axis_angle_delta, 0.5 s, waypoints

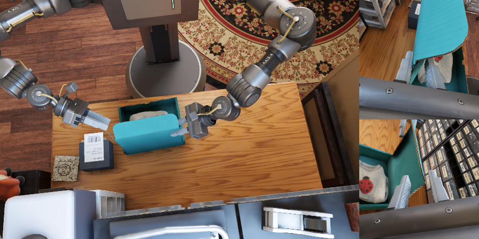R 582 -197 290, 40 84 -37, 66 2 75, 33. L 610 24 216, 7 -82 -57, -100 -3 -8, 22. Base. Camera 862 39 1160, -29 1 -96, 12 99 -3

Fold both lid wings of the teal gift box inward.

right position: 3.0 -3.5 -3.4; rotation: -0.13 0.99 0.11 20.6; gripper: 4.4
left position: 0.0 0.0 0.0; rotation: -0.54 -0.29 0.79 0.1; gripper: 2.2
base: 0.0 0.0 0.0
